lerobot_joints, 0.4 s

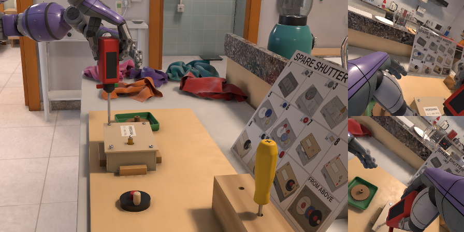R joints 150 5 -95 103 -100 87 -83, 460 109 242, 0 -2 -100, 100 2 0, 35, tips 8 19 124, 22 67 125, 5 71 125, -13 74 122. L joints 39 77 -3 115 112 -41 33, 492 230 199, 0 -84 -54, -100 0 -1, 85, tips 15 3 125, 21 -96 126, 4 -97 125, -12 -98 122. Torso joints 355. Base. Camera 414 -905 445, 19 92 -33, 98 -19 3
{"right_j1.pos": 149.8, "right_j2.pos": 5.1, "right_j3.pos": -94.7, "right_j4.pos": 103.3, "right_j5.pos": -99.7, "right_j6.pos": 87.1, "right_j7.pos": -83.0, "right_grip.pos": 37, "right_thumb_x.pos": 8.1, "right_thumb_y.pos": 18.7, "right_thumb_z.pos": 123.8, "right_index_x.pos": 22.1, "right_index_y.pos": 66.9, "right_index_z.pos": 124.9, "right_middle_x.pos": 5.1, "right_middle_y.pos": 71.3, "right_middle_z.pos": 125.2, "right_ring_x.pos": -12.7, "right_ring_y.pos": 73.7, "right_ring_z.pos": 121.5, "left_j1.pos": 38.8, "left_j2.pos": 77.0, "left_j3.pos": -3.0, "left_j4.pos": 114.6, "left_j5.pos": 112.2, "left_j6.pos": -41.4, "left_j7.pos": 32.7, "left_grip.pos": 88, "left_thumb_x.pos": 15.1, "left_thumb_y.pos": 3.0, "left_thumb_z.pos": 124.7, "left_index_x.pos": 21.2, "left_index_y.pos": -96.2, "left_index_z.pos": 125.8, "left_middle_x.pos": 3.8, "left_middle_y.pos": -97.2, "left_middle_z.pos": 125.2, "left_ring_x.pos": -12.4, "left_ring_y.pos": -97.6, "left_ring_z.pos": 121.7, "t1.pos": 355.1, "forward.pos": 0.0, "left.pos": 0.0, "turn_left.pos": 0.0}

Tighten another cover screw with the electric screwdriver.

{"right_j1.pos": 149.0, "right_j2.pos": 9.1, "right_j3.pos": -93.9, "right_j4.pos": 106.5, "right_j5.pos": -101.0, "right_j6.pos": 81.0, "right_j7.pos": -93.2, "right_grip.pos": 22, "right_thumb_x.pos": 30.9, "right_thumb_y.pos": 64.3, "right_thumb_z.pos": 105.1, "right_index_x.pos": 20.1, "right_index_y.pos": 47.6, "right_index_z.pos": 117.8, "right_middle_x.pos": 4.1, "right_middle_y.pos": 57.2, "right_middle_z.pos": 120.0, "right_ring_x.pos": -12.0, "right_ring_y.pos": 65.4, "right_ring_z.pos": 119.9, "left_j1.pos": 38.8, "left_j2.pos": 77.0, "left_j3.pos": -2.9, "left_j4.pos": 114.6, "left_j5.pos": 112.3, "left_j6.pos": -41.4, "left_j7.pos": 32.7, "left_grip.pos": 88, "left_thumb_x.pos": 15.0, "left_thumb_y.pos": 3.6, "left_thumb_z.pos": 124.3, "left_index_x.pos": 21.2, "left_index_y.pos": -96.4, "left_index_z.pos": 125.8, "left_middle_x.pos": 3.7, "left_middle_y.pos": -97.0, "left_middle_z.pos": 125.2, "left_ring_x.pos": -12.4, "left_ring_y.pos": -97.6, "left_ring_z.pos": 121.8, "t1.pos": 354.3, "forward.pos": -0.2, "left.pos": 0.0, "turn_left.pos": 0.0}
